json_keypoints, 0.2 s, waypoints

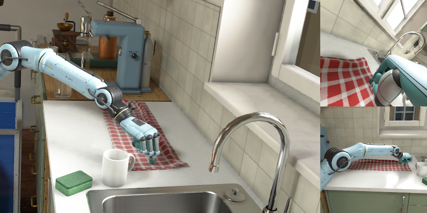R 942 709 17, 22 20 -95, 71 64 30, 0, tips 25 53 95, 20 57 148, 7 52 88, -12 48 78, -27 46 71. Camera 2249 284 711, -89 30 -34, 28 95 11
{"arm": {"points": [915.1, 685.5, 131.8, 934.9, 703.0, 14.4, 949.1, 715.8, 20.3], "thumb": [24.8, 52.7, 95.3], "index": [20.4, 57.0, 148.2], "middle": [7.3, 51.8, 88.2], "ring": [-12.1, 47.6, 78.4], "little": [-26.7, 46.0, 71.1]}}

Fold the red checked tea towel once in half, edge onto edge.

{"arm": {"points": [914.5, 671.0, 131.2, 934.1, 688.4, 13.7, 948.3, 701.1, 19.6], "thumb": [24.8, 52.9, 95.3], "index": [19.9, 57.3, 148.2], "middle": [7.3, 51.8, 88.1], "ring": [-12.1, 47.6, 78.3], "little": [-26.2, 46.6, 71.5]}}
